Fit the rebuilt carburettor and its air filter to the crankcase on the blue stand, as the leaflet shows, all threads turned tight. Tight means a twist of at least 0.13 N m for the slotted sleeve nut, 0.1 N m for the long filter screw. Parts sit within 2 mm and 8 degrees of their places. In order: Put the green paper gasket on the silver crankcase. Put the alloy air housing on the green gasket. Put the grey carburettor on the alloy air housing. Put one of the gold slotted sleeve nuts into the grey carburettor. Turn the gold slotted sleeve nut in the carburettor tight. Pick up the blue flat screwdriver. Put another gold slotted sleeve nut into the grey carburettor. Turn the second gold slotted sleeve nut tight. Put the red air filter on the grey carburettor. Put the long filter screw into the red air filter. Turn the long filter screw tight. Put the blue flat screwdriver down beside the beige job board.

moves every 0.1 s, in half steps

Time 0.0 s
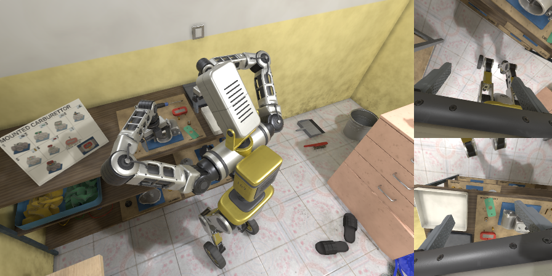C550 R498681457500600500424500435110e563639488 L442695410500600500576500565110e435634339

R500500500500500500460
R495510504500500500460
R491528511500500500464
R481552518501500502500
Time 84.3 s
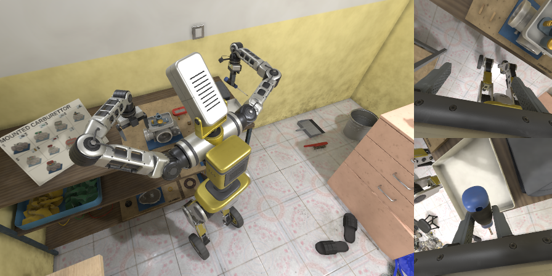C550 R543711542490595471487528595032e590673501 L415695430500600500579500561110e404634359

B500500427
B500500432
B500500438
B500500443
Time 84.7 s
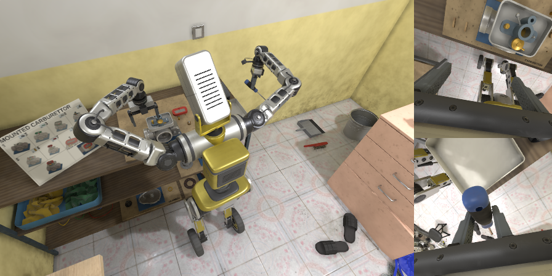C550 R573711532484595473507528596032e610673482 L424695449500600500590500543110e399634382

R498498501 B500500449
B500500456
L499500498 B500500464
B500500471
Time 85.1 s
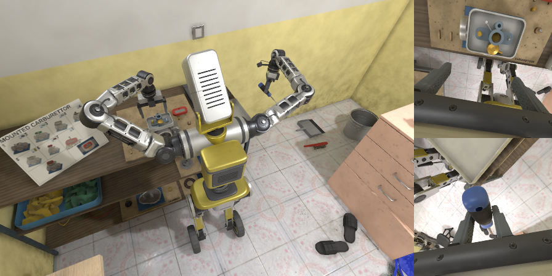C550 R591711522481595476520528594032e621672467 L432695460500600500595500531110e398634397

B500500479
R498500501 B500500487
R496500501 L499500498 B500500494
hold
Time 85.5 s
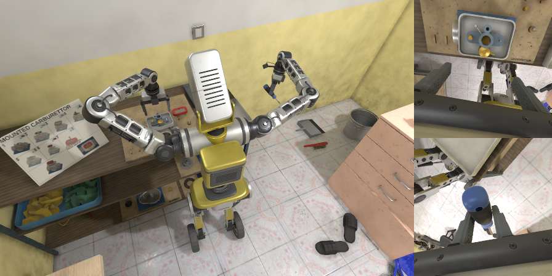C550 R596711518480595477524528593032e623672462 L435695464500600500597500526110e398634402

hold
hold
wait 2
L497500500
L493498498500498500500
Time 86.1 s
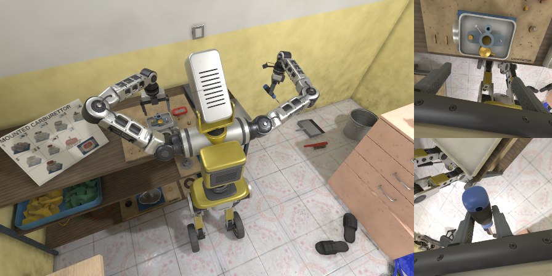C550 R596711518480595477524528593032e623672462 L434695463500600500596500526110e397634402

L487496498503494500500
L483494496504492499500e499500480
L479492494503492497500e499500477
L476490494503490497500e497504474
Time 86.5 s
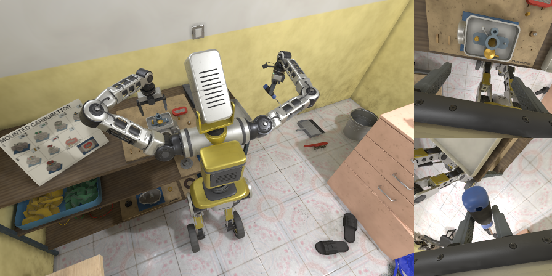C550 R596711518480595477524528593032e623672462 L430693462501600503595498532110e397634398

L472492492504488499500e494506471
L470492489506486498500e493508467
L467490486505486496500e492512462
L466490484506484495500e492516460
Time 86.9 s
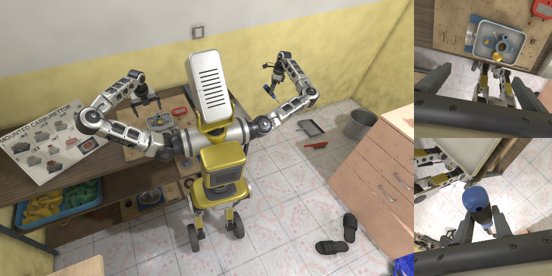C550 R596711518480595477524528593032e623672462 L423692460503600507591494542110e395637390

L466492484506484495500e491518458
L465494483506484492500e491522458
L466496481506482492500e490526457
L468498480507482489500e490530457
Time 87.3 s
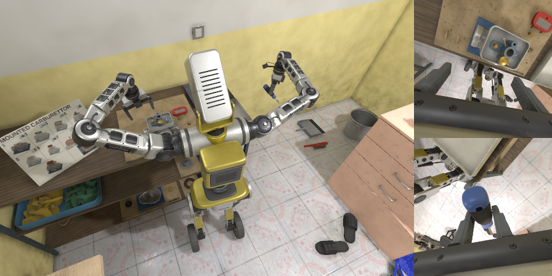C550 R596711518480595477524528593032e623672462 L416690456508599513584486553110e393642381

L470500480508484488500e488536458
L475504482507486486500e486542462
L479508484506488485500e487544466
L483510486507490484500e487548469
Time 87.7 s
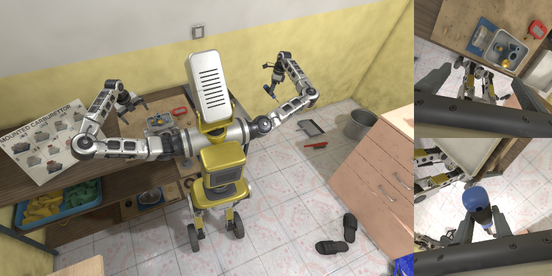C550 R596711518480595477524528593032e623672462 L411691453517597519577476559110e390651372

L488512489507492484500
L496516493506494482500
L500518497506498482500e485556492
L507518502506500482500e483560501
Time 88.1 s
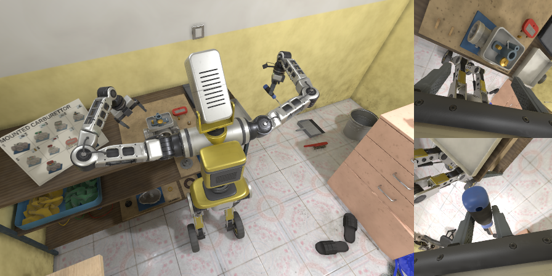C550 R596711518480595477524528593032e623672462 L410695451530592525569461560110e387663368

L514518507504502483500e482558507
L521516509503506485500e484548516
L526514512503510485500e484548524
L530512517501512486500e483546533
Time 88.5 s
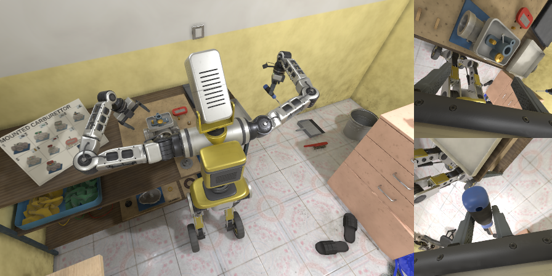C550 R596711518480595477524528593032e623672462 L415698453543587525567451556110e383674371

L532510520501512489500e484536537
L535510520501514492500
L540506519502516496500e489526546
Re499498498 L541504518500518500500e490514550
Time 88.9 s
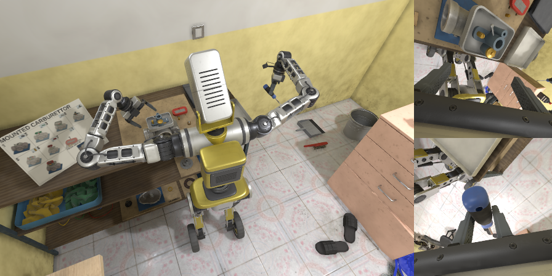C550 R596711518480595477524528593032e623672462 L423700458550584520570447548110e380681381

Re499500498 L541500518498518501500e493502550
Re499500498 L538498517498518504500e496494551
L537498516498518507500e498490551
L534498513498518510500e500484550
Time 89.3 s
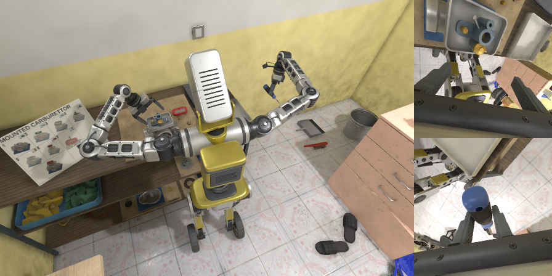C550 R596711518480595477524528593032e623672462 L431700461548587512578451538110e379681392

L532498510498516513500e503474547
L526496509499516514500e505468543
L521496506497514515500e507466539
L517496504496510517500e507464533
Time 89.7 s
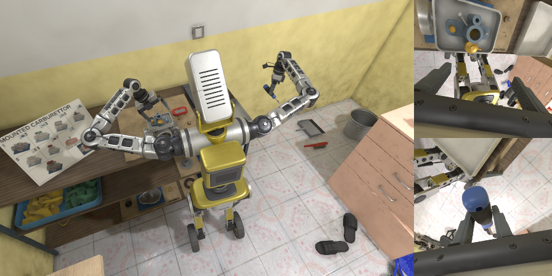C550 R596711518480595477524528593032e623672462 L437699463539592505587461530110e380674401

L513496502497508518500e510462531
L508496504498508520500e511456522
L504496502498506520500e511456517
L501494502498504520500e513458515
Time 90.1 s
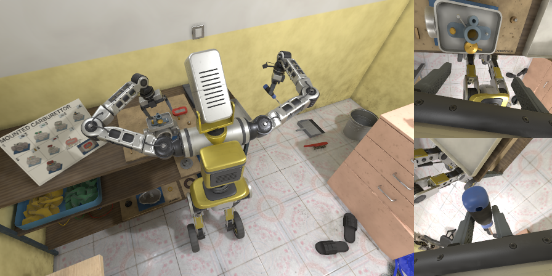C550 R596711518480595477524528593032e623672462 L438698464527596502593473526110e382665407

L496494501497504518500e513462512
L493494501499502517500e513466510
L493494501500500516500e512468505
L492494499500500516500e513468502
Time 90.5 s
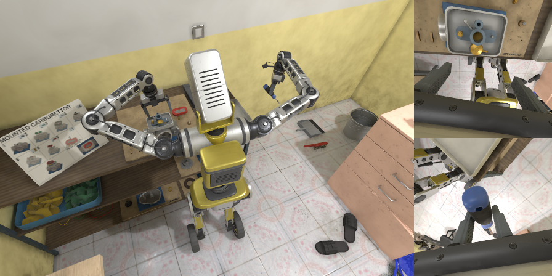C550 R596711518480595477524528593032e623672462 L437697464512599501596488525110e385657409

L492494499499500514500e514468501
L493494498499500514500
L493494498499498511500e510478499
L492496499499498508500
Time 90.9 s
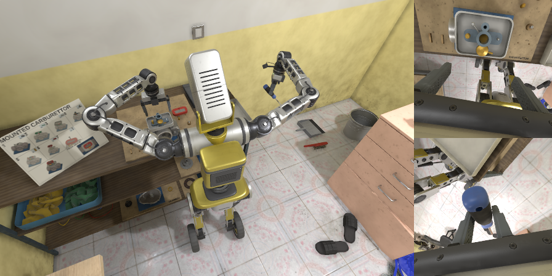C550 R596711518480595477524528593032e623672462 L436696463504600500597497526110e387651409

L494496500500498506500e506484498
L497498500501500504500e505486496
L497498500
hold
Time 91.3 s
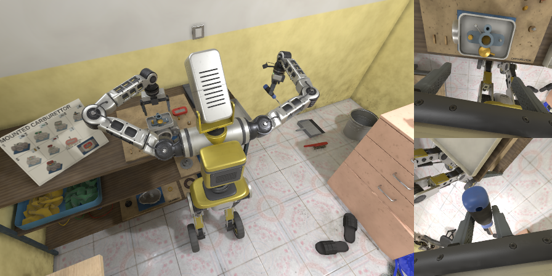C550 R596711518480595477524528593032e623672462 L435695463500600500597500526110e388649408

L500500500
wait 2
R483494496500498503500 L506504516500500500460
R464486494500496506500 L511508535500500500460
R440478491498490510500 L518516558500500500460
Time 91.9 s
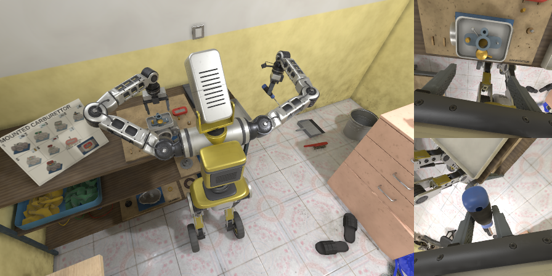C550 R593710518478595476523528593032e623672463 L435696466500600500597500526093e390648412

R417470486497486515500 L525526576500500500460
R405464483500482521500 L531536589500500500460
R402462483499480527500 L531544596500500500485e547496583
R401462482499480530500 L531552596
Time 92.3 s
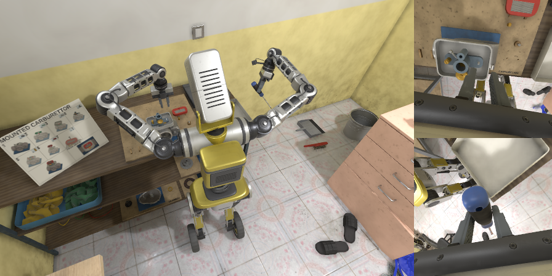C550 R572702514468590472506531595032e620670466 L442703486500600499597500526025e398646429

R401462482500478531500 L530560592
R398462481501476533500e481486518 L528570583
R398462481503476534500 L525580576
R401460482504478536500 L520590564
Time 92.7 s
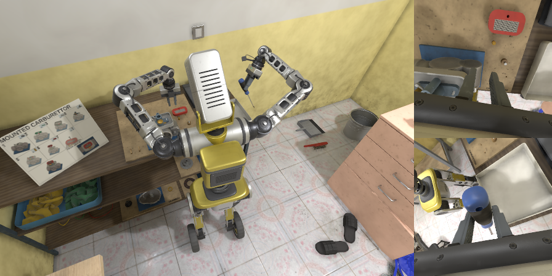C550 R550694510453581466482529594032e616667471 L448718504500600499597500526025e408653446

R401460482504478536500 L515598552e534544550
R399460483506480535500 L511596538
R399460483507482533500 L507590523
R402460483509484532500 L502570512
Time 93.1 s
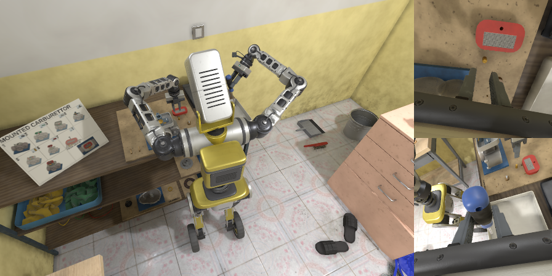C550 R528685506439569460461517590032e610666477 L451739513500600499597500526025e414663455

R404460482507486530500e467490526 L500546503
R408462484506488526500e462484524 L500522500501500502500
R415466486505492522500 L500508500
R434474490503496516500
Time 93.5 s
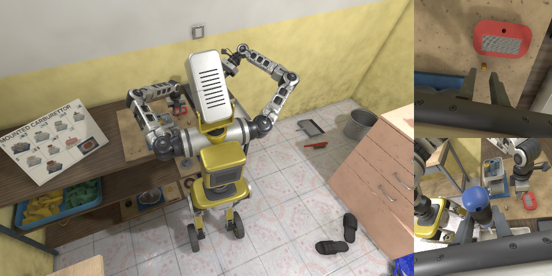C550 R508677503430558458451504587032e601664483 L451745513500600500597501526025e414667456

R457482492502496509500
R478490495501498504500
hold
hold
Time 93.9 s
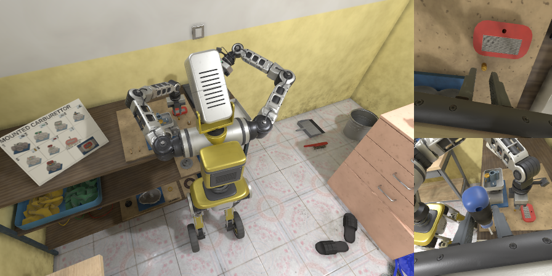C550 R502675501428555457449501586032e598663485 L451745513500600500597500526025e414667456

hold
hold
L502512499
L503524497
